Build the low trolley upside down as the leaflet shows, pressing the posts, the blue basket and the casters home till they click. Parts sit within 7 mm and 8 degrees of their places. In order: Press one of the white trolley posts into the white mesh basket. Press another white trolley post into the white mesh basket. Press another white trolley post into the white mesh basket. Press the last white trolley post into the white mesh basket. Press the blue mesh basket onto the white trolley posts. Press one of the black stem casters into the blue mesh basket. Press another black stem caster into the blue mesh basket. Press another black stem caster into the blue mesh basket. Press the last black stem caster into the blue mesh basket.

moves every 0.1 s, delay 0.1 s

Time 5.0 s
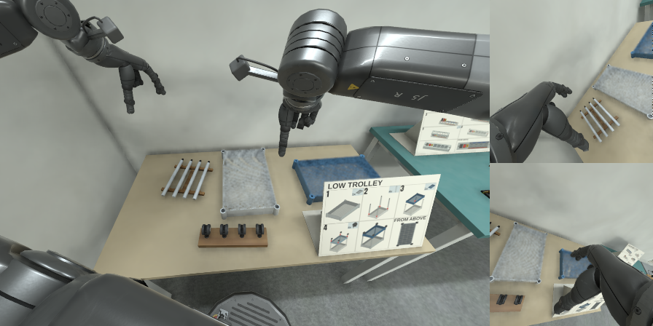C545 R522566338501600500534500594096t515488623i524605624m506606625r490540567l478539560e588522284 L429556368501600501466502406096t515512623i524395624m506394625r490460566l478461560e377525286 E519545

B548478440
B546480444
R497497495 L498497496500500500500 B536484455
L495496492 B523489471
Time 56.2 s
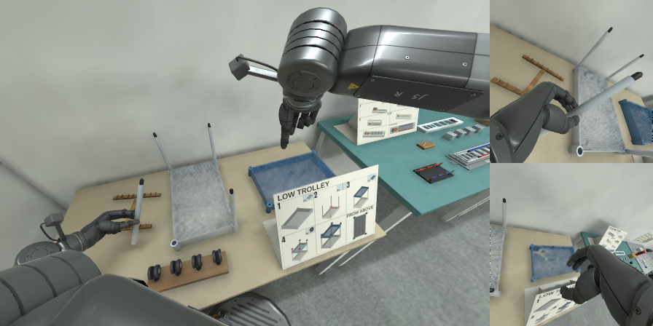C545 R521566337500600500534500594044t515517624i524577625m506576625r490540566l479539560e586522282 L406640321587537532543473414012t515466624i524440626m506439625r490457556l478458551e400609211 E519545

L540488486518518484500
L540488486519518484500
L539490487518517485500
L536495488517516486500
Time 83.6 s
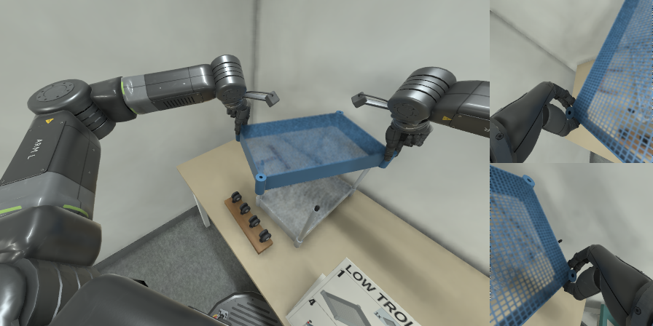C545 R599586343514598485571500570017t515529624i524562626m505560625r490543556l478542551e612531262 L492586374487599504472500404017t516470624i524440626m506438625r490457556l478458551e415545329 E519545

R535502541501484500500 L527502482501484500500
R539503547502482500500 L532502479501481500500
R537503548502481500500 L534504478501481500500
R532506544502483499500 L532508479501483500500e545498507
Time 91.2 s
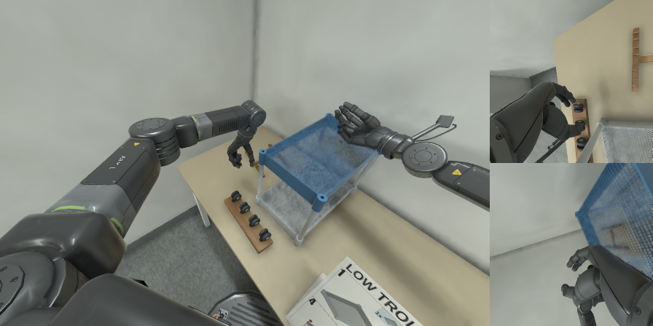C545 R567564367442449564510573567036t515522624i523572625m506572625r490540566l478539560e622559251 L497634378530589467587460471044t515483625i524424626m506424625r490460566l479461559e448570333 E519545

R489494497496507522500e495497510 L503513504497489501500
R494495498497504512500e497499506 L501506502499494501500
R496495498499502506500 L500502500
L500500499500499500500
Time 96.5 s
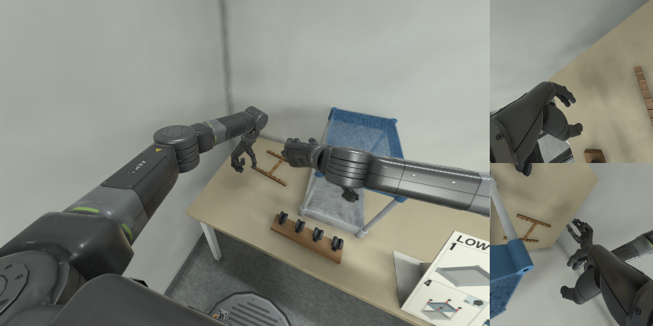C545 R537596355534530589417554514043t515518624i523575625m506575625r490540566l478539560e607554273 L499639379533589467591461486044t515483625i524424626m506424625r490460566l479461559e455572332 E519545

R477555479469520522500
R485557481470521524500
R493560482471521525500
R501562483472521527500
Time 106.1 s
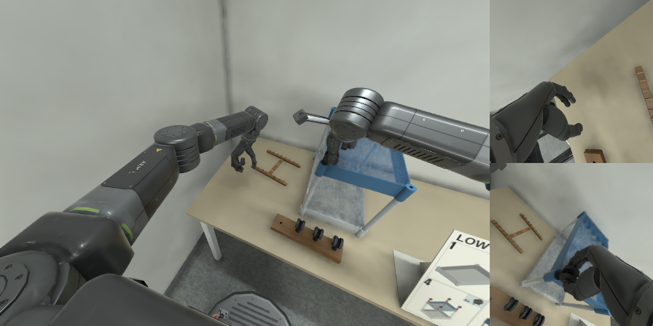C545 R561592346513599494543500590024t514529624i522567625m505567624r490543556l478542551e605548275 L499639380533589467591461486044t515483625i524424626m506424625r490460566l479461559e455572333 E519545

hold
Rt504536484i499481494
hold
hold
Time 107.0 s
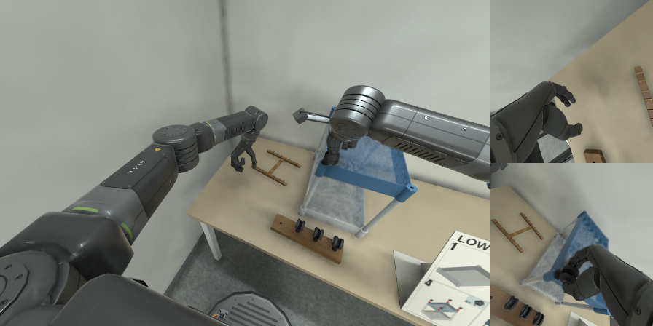C545 R560592345513599493543501590028t515527624i523570625m506570625r490543556l478542551e605548275 L498639379533589467591461486044t515483625i524424626m506424625r490460566l479461559e454572332 E519545

Rt500498500i500502500m500502500
Rt500491500i501508500m500508500r500498503l501498502
R500497499i501509500m500509500r500497504l500499502
R498484500t500494500i501505500m501506500r500499505l500499504e497490501
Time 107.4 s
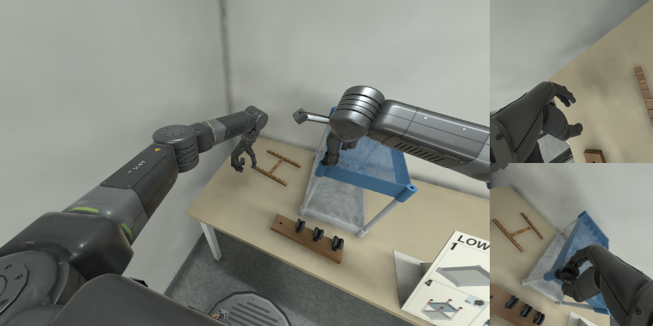C545 R560592345513599493543501590042t515520624i523577626m506576625r490541558l478541552e605548275 L498639379533589468591461486044t515483625i524424626m506424625r490460566l479461559e454572332 E519545

R496469499501499501500i500499500m501500500r500499503l500499503e497483500
R492460490502492500500i500497500l501497504e503481494
R489462479502484500500m500497500r500500502l501498503e510484487
R487474470502477500500r500500502l501499503
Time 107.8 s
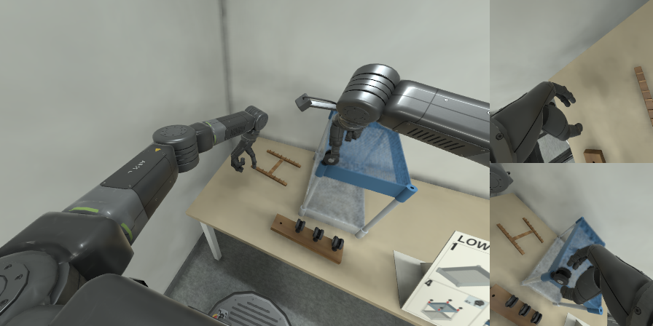C545 R558580342513599496534499594043t515518624i523576626m507577625r490540562l479538557e606542272 L499639379533589467591461486044t515483625i524424626m506424625r490460566l479461559e455572332 E519545

R486488466502472500500m500499500r500500502
R487506468501470499500r500500502
R488519473501470498500r500500502l500500501
R489531478500470498500r500500502
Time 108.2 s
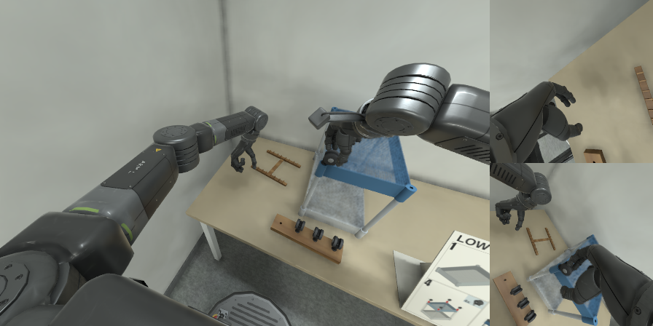C545 R552580331515599504496497600043t515518624i523576626m506576625r490540564l479539559e614544264 L498639379533589467591461486044t515483625i524424626m506424625r490460566l479461559e455572333 E519545

R489537481500470498500
R489543482500469498500e515526481
R490546483500470498500e511524483
R490550484500470498500e510525484
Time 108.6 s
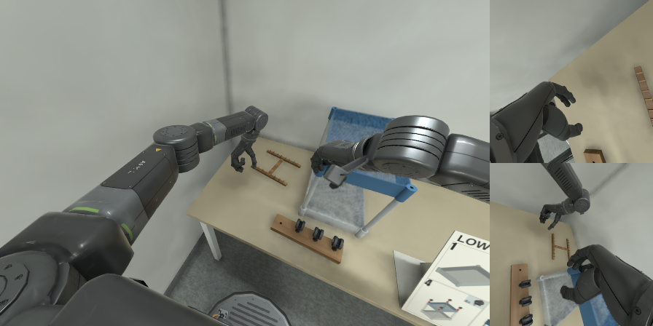C545 R548596324515598510456498590043t515518624i523576626m506576625r490540566l479538559e619554257 L498639379533589467591461486044t515483625i524424626m506424625r490460566l479461559e454572332 E519545

R491551486500470498500
R494559490499471499500
R497563496498474500500
R501568503497479501500
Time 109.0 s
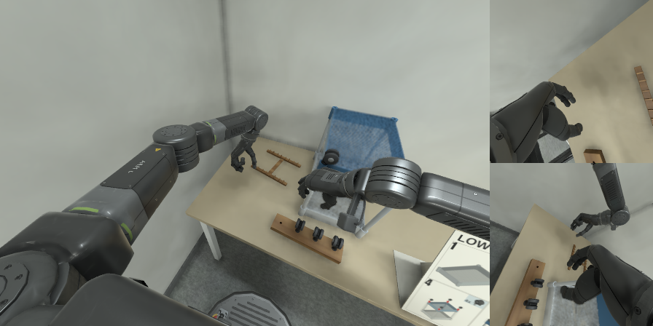C545 R546618321512598514425500567043t515518624i523576626m506576625r490540566l479538559e621564253 L498639379533589468591461486044t515483625i524424626m506424625r490460566l479461559e454571333 E519545

R504569508497484502500e493526504
R507567513496488503500e490525508
R508562515496492503500e487524511
R508548513497495503500e488521510
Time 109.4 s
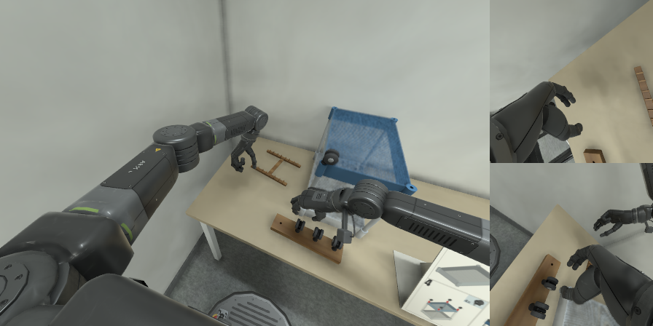C545 R548645325507599510415501552043t515518624i523576626m506576625r490540566l479538559e617574256 L498639379533589468591461486044t515483625i524424626m506424625r490460566l479461559e454572332 E519545

R505533509498497502500
R503517505499498501500
R501508502
R500502501
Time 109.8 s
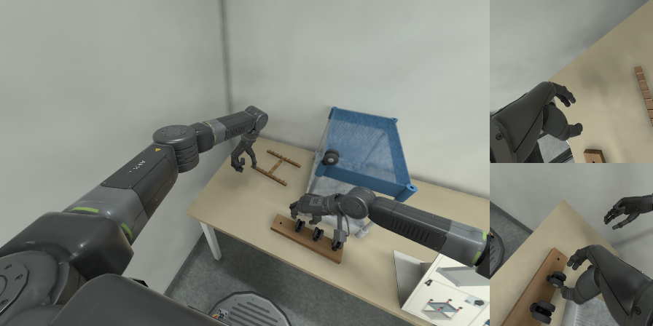C545 R549654328504600507413500549043t515518624i523576626m506576625r490540566l479538559e615579258 L498639379533589468591461486044t515483625i524424626m506424625r490460566l479461559e454572332 E519545

hold
hold
hold
R500512499t500501500i500499500
R500526500500499501500t501506500i500497500m500497500r500500499l500501500
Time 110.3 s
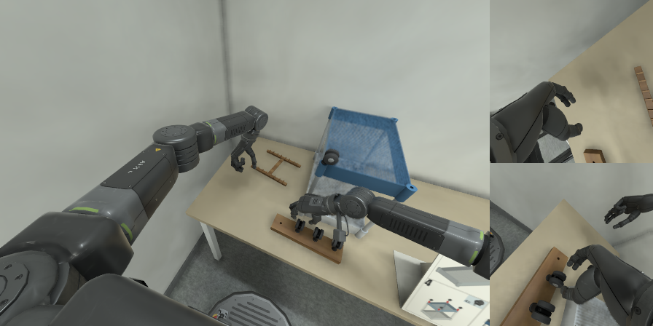C545 R549656328504600508413500549043t515518624i523576626m506576625r490540566l479538559e614580258 L498639379533589468591461486044t515483625i524424626m506424625r490460566l479461559e454572332 E519545

R500531500t500502500m500498500r500500501l500501501
R499524500t500503500m500498500r499500500
R499515499t501509499i500494499m500495499r500500498l500500498
R500508499t500500501i501500500m500499500r500500501l501500500
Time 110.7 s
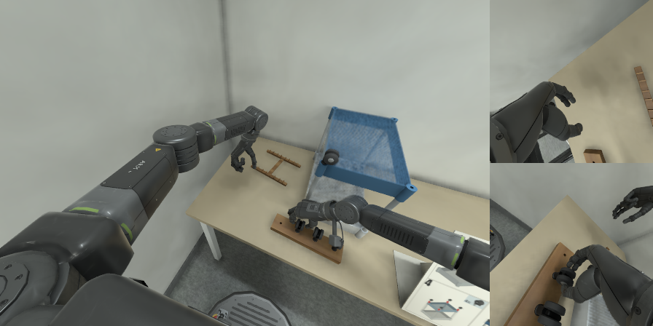C545 R549666328503600507413499549037t515521624i523573626m506573625r490540566l479539560e612585258 L498639379533589467591461486044t515483625i524424626m506424625r490460566l479461559e454572332 E519545

Ri500501500r500500501
Rt499495501l500500501
R499499499
Rm500501500
hold
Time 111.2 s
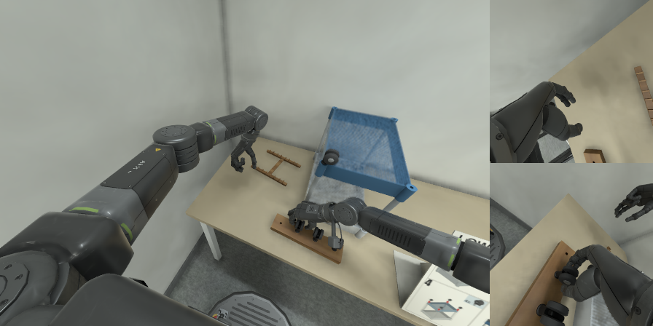C545 R549667328504600508413499549037t515521625i523573625m507573625r490540566l478539559e611586258 L498639379533589468591461486044t515483625i524424626m506424625r490460566l479461559e454572332 E519545

hold
Rt500505499i500497500m500497500
R499499499500500499500t500507499i500495500m500495500
Rt500506500
Rt500504500i500495500m500495500
Rt500499500i500499500m499500500
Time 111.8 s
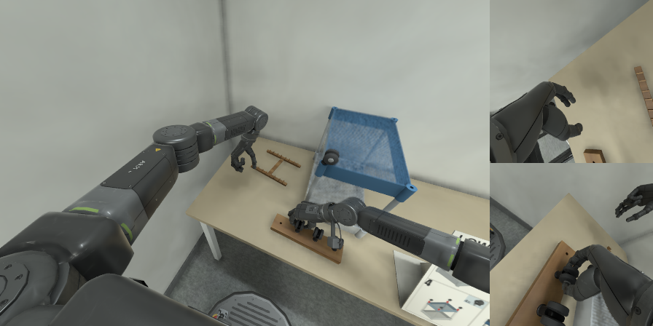C545 R549667328504600507413500549028t515526624i524569625m507569625r490540566l478539559e611586258 L498639379533589468591461486044t515483625i524424626m506424625r490460566l479461559e454572332 E519545

Rt501506498i500497499m500498499r500500499
R500499500t501513496i499495498m500495498r500500497l501500497
Rt502518495i499492498m500493497
Rt501516496r500500497
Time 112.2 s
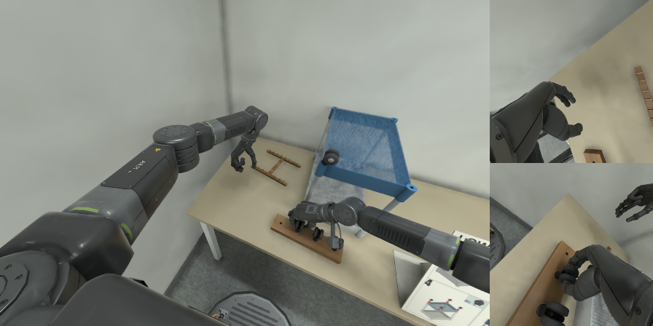C545 R549667328504600507413500549026t515527624i524568625m507568625r490540564l479539558e611586259 L498639379533589467591461486044t515483625i524424626m506424625r490460566l479461559e454572332 E519545

Rm499492497r500500497l501500498
Ri499491498l501500498
R500496499r500500497l500500498
R500484499i499492498m500493498r500500497l500500498
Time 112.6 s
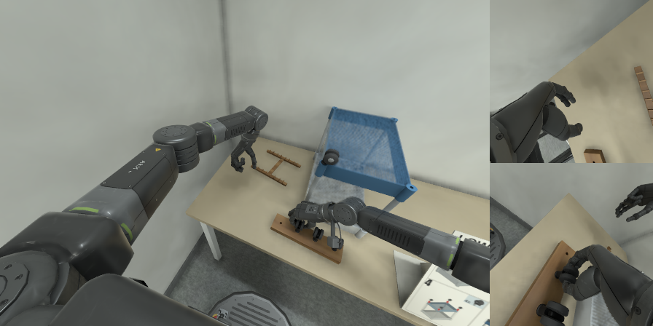C545 R549667328504600507413500549025t515527624i524567625m506568625r490540561l479539555e611586259 L498639379533589467591461486044t515483625i524424626m506424625r490460566l479461559e454572332 E519545

R500471499e508483499
R500461499r500501497l500501498e510478499
R501457496501500500500e512477496
R505456482501501500500e519476483
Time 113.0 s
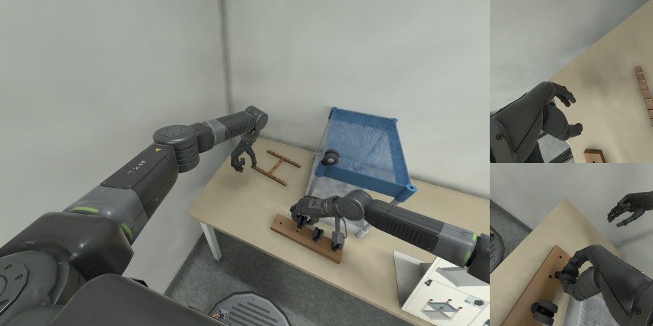C545 R550654328504600508413500549025t515527624i523567625m506568625r490541558l479540553e615579257 L498639379533589467591461486044t515483625i524424626m506424625r490460566l479461559e454572332 E519545

R513454469502504499500r500501499l500501499
R524451465501512499500
R533447470501520500500
R539445478500527501500r499501499l500501499
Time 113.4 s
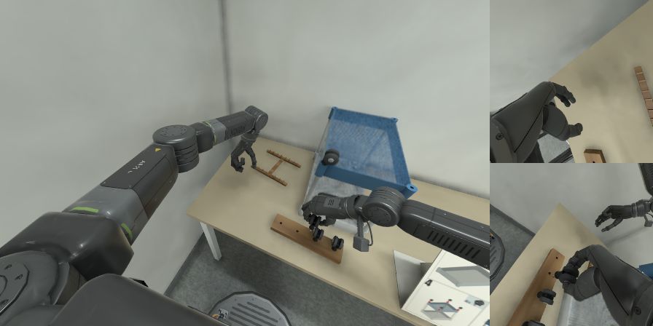C545 R558636317506599510420499560025t515528624i523567625m506568625r490541557l478541552e625569243 L498639379533589467591461486044t515483625i524424626m506424625r490460566l479461559e454572332 E519545

R540445485499530502500
R539446491498531503500
R538447494498531502500
R539447496498532502500
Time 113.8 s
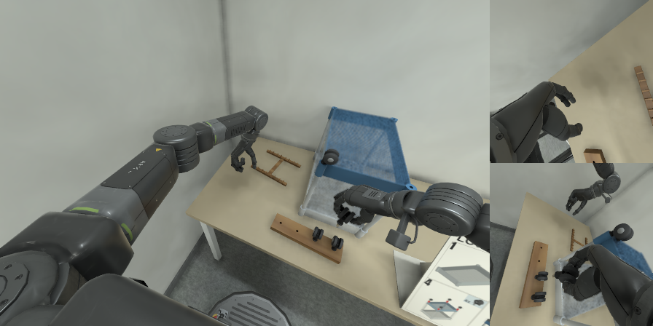C545 R573615312506600506451498587025t515528624i523567625m506568625r490542556l478542551e630560227 L498639379533589467591461486044t515483625i524424626m506424625r490460566l479461559e454572333 E519545

R539448498498532501500e504480480
R541450502498532500500e502481489
R542452506499531499500e500483497
R544453512499531498500
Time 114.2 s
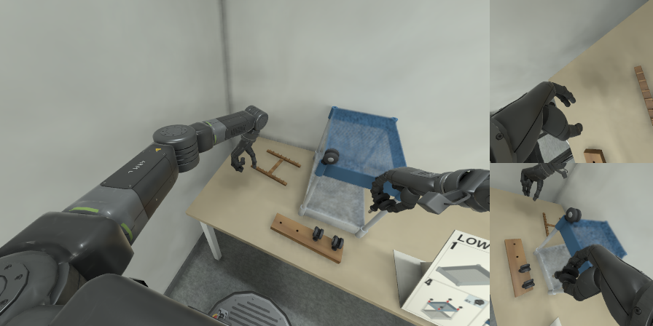C545 R590596312507600501492499600025t515528624i523567625m506568625r490542556l478542551e630553221 L498639379533589468591461486044t515483625i524424626m506424625r490460566l479461559e454571333 E519545

R546455516499531497500
R546459520498531495500
R544466521499528495500
R531485516499520496500
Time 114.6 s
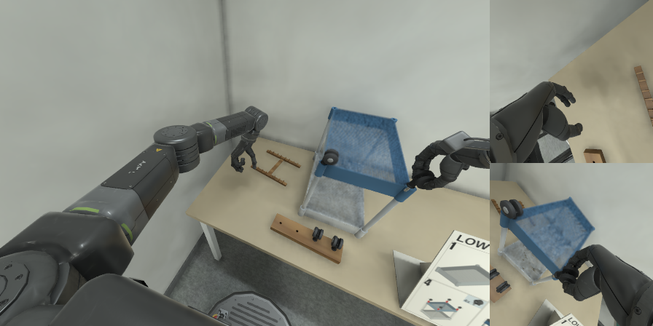C545 R608580319510599496532500595025t515528624i523567625m506568625r490542556l478542551e629548228 L498639379533589467591461486044t515483625i524424626m506424625r490460566l479461559e454572333 E519545

R516504509499511497500
R506512503499505498500
R502508501
R500503500
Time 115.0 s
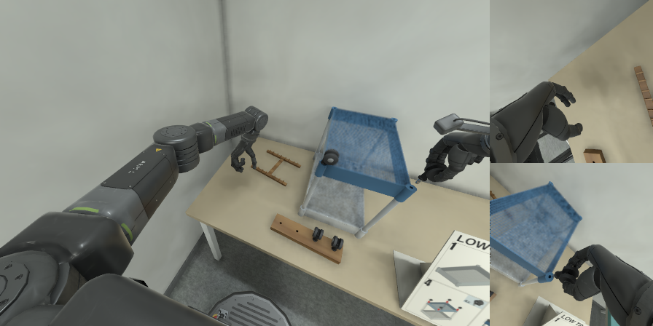C545 R613583321512599494542500591025t515528624i523567625m506568625r490542556l478542551e629549230 L498639379533589468591461486044t515483625i524424626m506424625r490460566l479461559e454572332 E519545

hold
hold
R498499500
hold
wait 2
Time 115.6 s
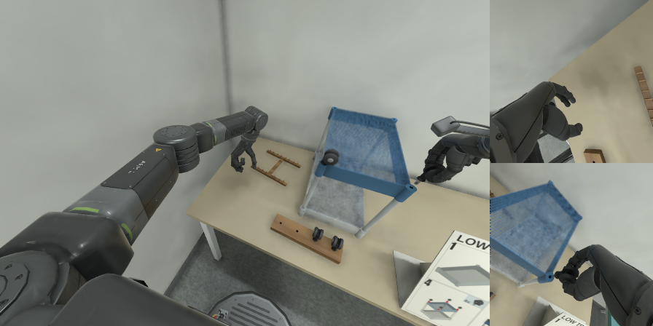C545 R613583321512599494542500591025t515528624i523567625m506568625r490542556l478542551e629549230 L498639379533589468591461486044t515483625i524424626m506424625r490460566l479461559e454572332 E519545

hold
hold
R498498499
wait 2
R497503499
R496508499500501499500
R497510499
R498507499
R498506499
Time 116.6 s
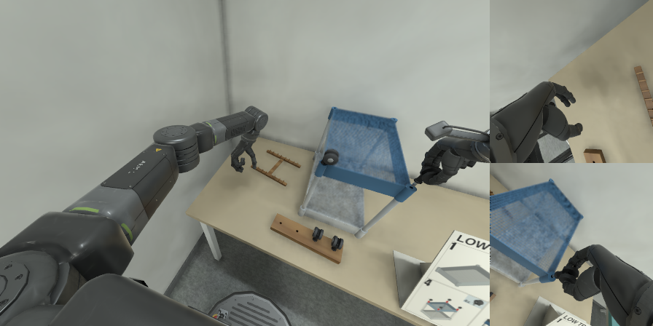C545 R612586321513599494542500591025t515528624i523567625m506568625r490542556l478542551e629550231 L498639379533589468591461486044t515483625i524424626m506424625r490460566l479461559e454572332 E519545

R498505499
R499504500
hold
hold
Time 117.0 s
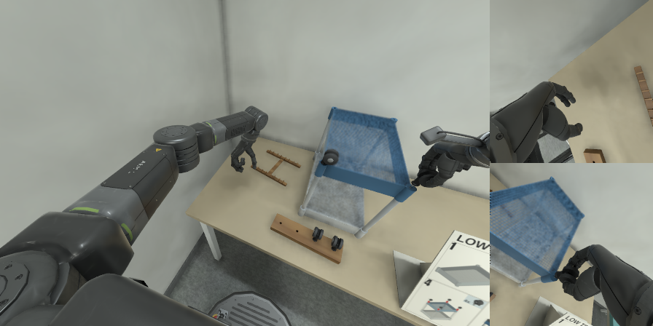C545 R612588321513599494543500590025t515528624i523568625m506568625r490542556l478542551e629551230 L498639379533589468591461486044t515483625i524424626m506424625r490460566l479461559e454572333 E519545

hold
R498498499
R498502499t503524492i499487496m500488496r500501500
R498508499t504533487i498483494m499484494
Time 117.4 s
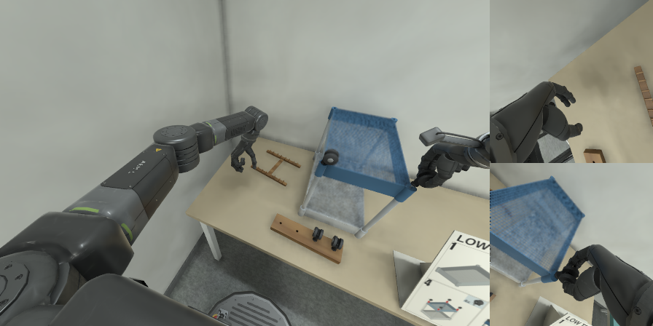C545 R612589321513599494543500591025t515528624i523568625m506568625r490542556l478542551e629551230 L498639379533589468591461486044t515483625i524424626m506424625r490460566l479461559e454572332 E519545

R498514499t504533486i498482494e501503498
R499515499t504534486i498482494m499483493e501502497
R499512499
R499514499
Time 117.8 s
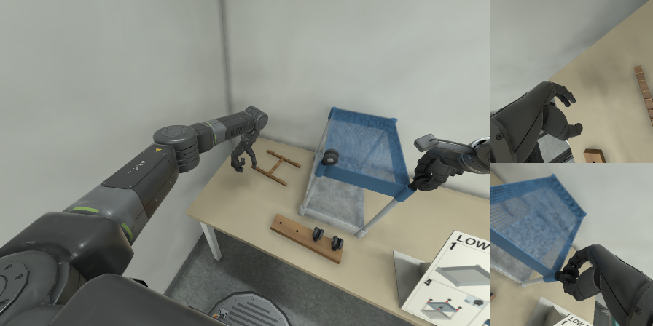C545 R612592322513599495543499591024t514528624i524567625m506567624r490543556l478542551e629551230 L498639380533589468591461486044t515483625i524424626m506424625r490460566l479461559e455572333 E519545

R499515499
hold
R498509499
R498502499
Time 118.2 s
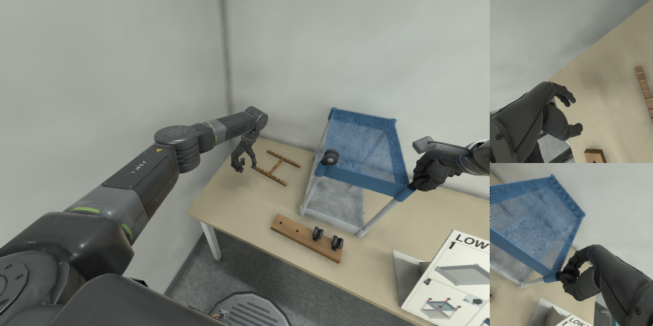C545 R613593322514599496543498590023t514528624i524566625m506567624r490543556l478542551e630552231 L499639380533589468591461486044t515483625i524424626m506424625r490460566l479461559e455572333 E519545

R498498499
hold
R498499499500499500500
hold
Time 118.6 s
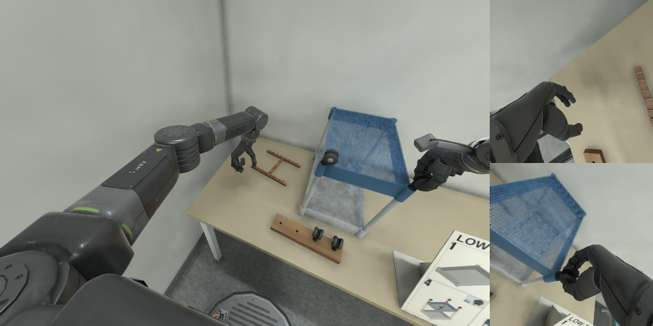C545 R612592321513599494543500590024t514528624i524566625m506567624r490543556l478542551e629551230 L498639380533589467591461486044t515483625i524424626m506424625r490460566l479461559e454572332 E519545

hold
Rt503527490i498487496m499488495
Rt501509498i499495499m500496499
Rt500499500i500501500m500501500
Rt500499500i500501500
Rt500498500i500502500m500502500
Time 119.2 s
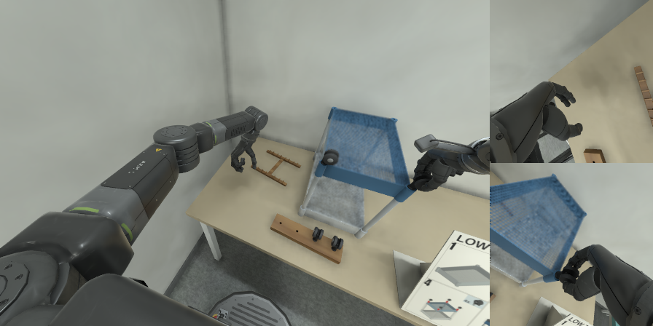C545 R612592321513599495542500591027t514526624i524568625m506568625r490543556l478542551e629552230 L498639379533589468591461486044t515483625i524424626m506424625r490460566l479461559e454572333 E519545

Rt500498500i500502500m500502500
Rt501493500i500506500m500506500r500499501l500499501
R499496500t501492500i500508500m500508500r500498504l500500503
R497483500i500506500m500505500r500499504l500499504
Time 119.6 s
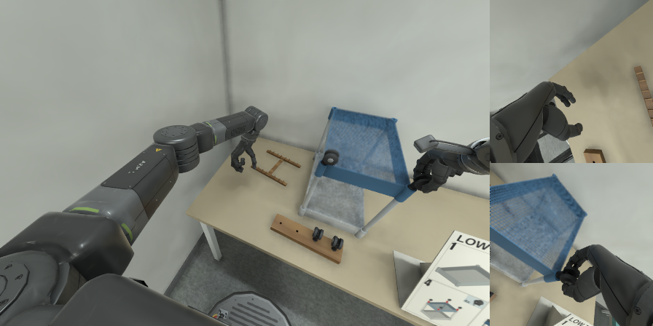C545 R612592321513599494542500591039t515520624i524574625m506574625r490542557l478541552e629552230 L498639379533589468591461486044t515483625i524424626m506424625r490460566l479461559e454572333 E519545

R492469500500498500500t500497500i500502500r500499507l501498506
R476464498501491501500
R460471495501484501500r500499505l501499502
R453493489501476501500r500500502l500500502
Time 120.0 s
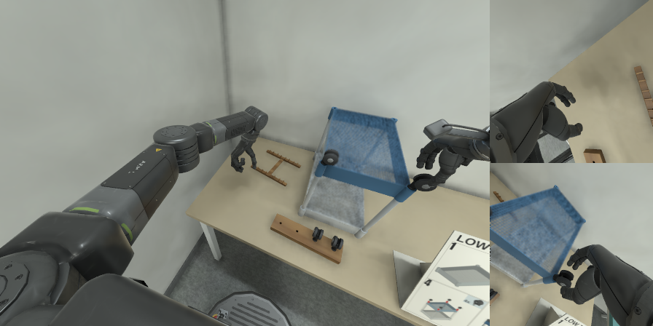C545 R604581321512599497532499595044t515517624i524576625m506576625r490540564l478539558e629548231 L498639379533589468591461486044t515483625i524424626m506424625r490460566l479461559e454572332 E519545

R457515486501471501500r500500502e503504485
R465531483501469501500e505510478
R470537482501469502500l501500501
R473541482501469502500
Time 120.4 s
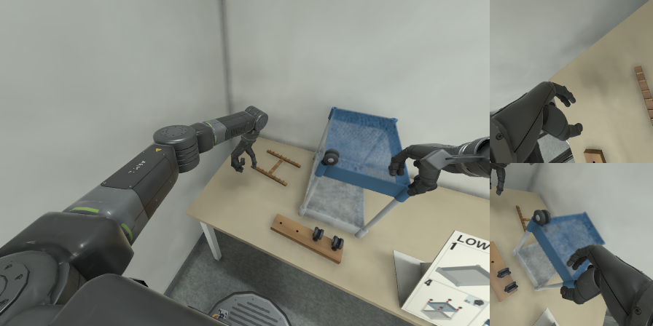C545 R590590316512599503493498600044t515517624i524576625m506576625r490540566l478540559e630551225 L498639379533589467591461486044t515483625i524424626m506424625r490460566l479461559e454572333 E519545

R474543483502468502500
R475545484502468502500
R475548486501469501500
R475555492500470501500
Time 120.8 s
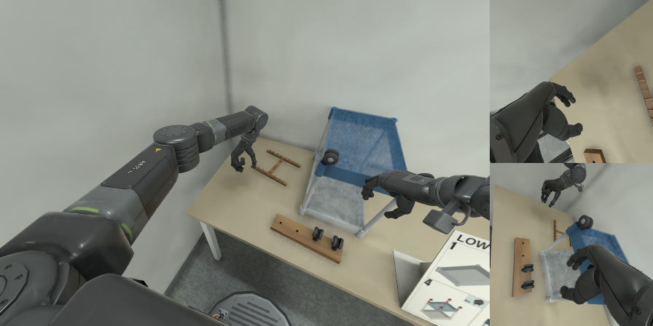C545 R581605311508599508457496590044t515517624i524576625m506576625r490540566l479540559e630556220 L498639380533589468591461486044t515483625i524424626m506424625r490460566l479461559e454572333 E519545

R474562499500471500500
R475566508499474500500e495520532
R477566513499477499500
R479565518498480499500
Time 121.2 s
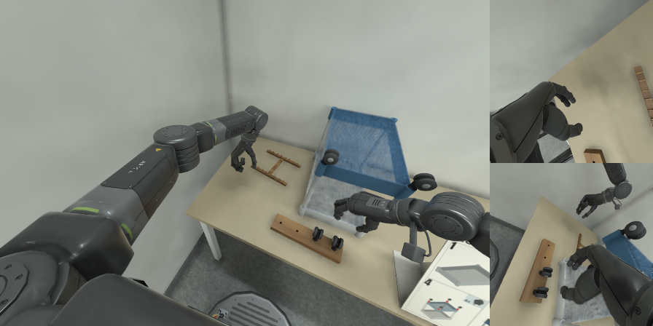C545 R572629312504599509427497569044t515517624i524576625m506576625r490540566l479540559e629563226 L498639380533589468591461486044t515483625i524424626m506424625r490460566l479461559e454572333 E519545

R480560518498484499500
R484547516499488499500
R489532511500492499500
R494517506501495499500
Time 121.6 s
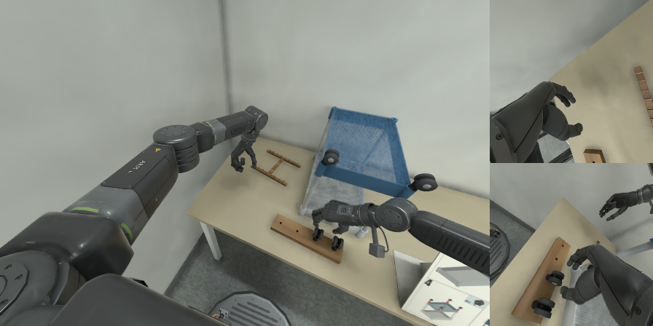C545 R565652318504600507414500551044t515517624i524576625m506576625r490540566l479540559e623576243 L498639379533589468591461486044t515483625i524424626m506424625r490460566l479461559e454572332 E519545

R497508502
R499502500500499499500
hold
hold
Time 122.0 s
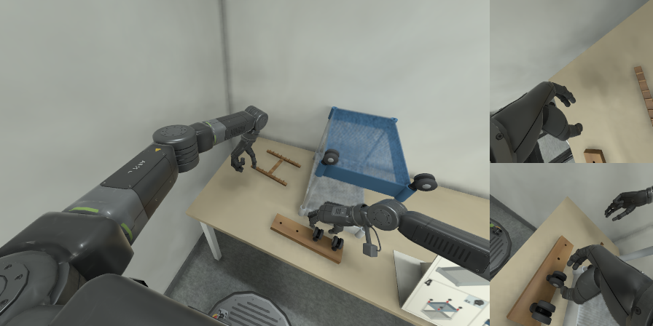C545 R564655319505600508413500549044t515517624i524576625m506576625r490540566l479540559e622577245 L498639379533589468591461486044t515483625i524424626m506424625r490460566l479461559e454572332 E519545

hold
hold
hold
R500499499
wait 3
R499513500500501500500t500501500
R500526501t501506500i500498500m500498500r500500499l500500499
R499531501500501501500t500502500r500499500l500499500
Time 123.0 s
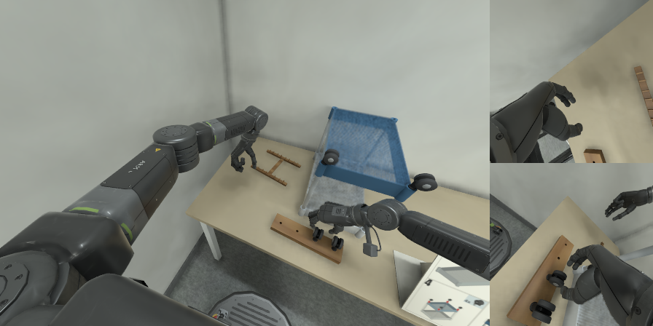C545 R565658319505600507413500550043t515518624i524576625m506576625r490540566l479540559e621580246 L498639379533589468591461486044t515483625i524424626m506424625r490460566l479461559e454572333 E519545

R499524501t500503500m500499500e494511505
R499515500t500509498i499495499m500496499r500500498l500500499
R499507499t500501500i500499500m500500501r500501500l501500500
Rt501506499i500497500m500497500r500501499l500500499
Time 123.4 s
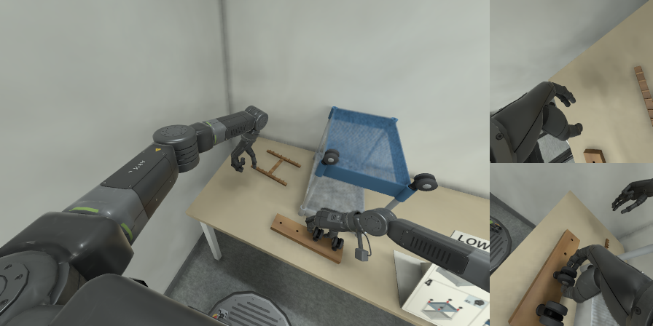C545 R565666320504600507414500551036t515522624i524573625m506574625r490540566l479539559e619582247 L498639379533589467591461486044t515483625i524424626m506424625r490460566l479461559e454572332 E519545

Rt500495501i500501501m500500501r500500501l500500501
hold
hold
Rt500502500i500497500m500497500
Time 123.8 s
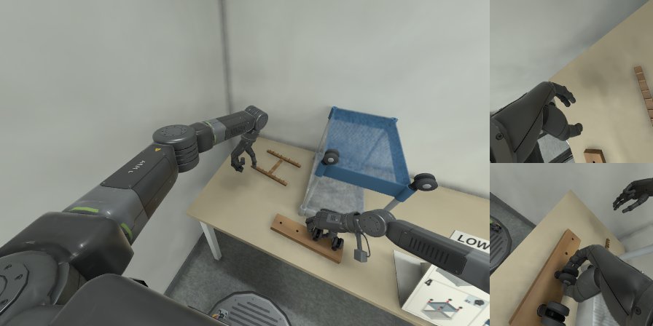C545 R565667320504600507414500551036t515522624i523572626m506573625r490540566l478539559e619583247 L498639379533589468591461486044t515483625i524424626m506424625r490460566l479461559e454571332 E519545

R500499500500500499500t500505500i500494500m500495500
Rm500495500
Rt500504500i500494500m500495500
Rt500499500i500499500m500495500
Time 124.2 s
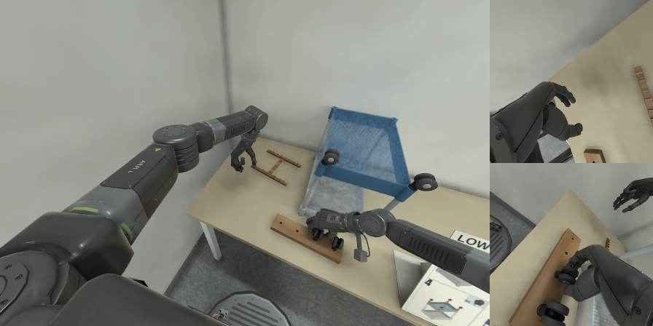C545 R565667320505600507414500550029t515525624i524568626m506569625r490540566l478539559e619583247 L498639379533589468591461486044t515483625i524424626m506424625r490460566l479461559e454571332 E519545

Rt500503499i500497499m500498499
Rt501511497i499495498m500497498r500500498l501500498
Rt501518496i499492498m500495498r500500497
Rt501518496m500493498l501501497
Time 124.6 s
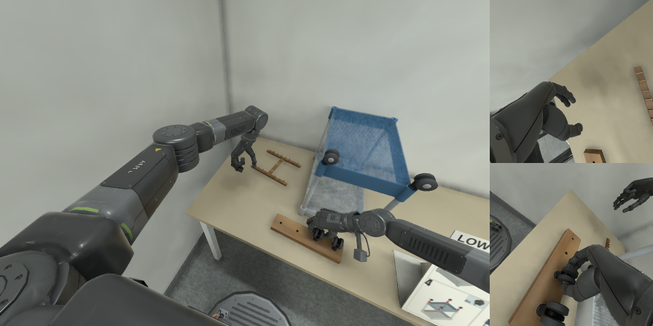C545 R565667320505600507414500550026t515525624i523566625m506567625r490540565l479539559e619583247 L498639379533589468591461486044t515483625i524424626m506424625r490460566l479461559e454572332 E519545

Ri499491498r500500497
Rm499491497r500500497l501500498
R499496499l500500498
R499485499r500500497l500500498
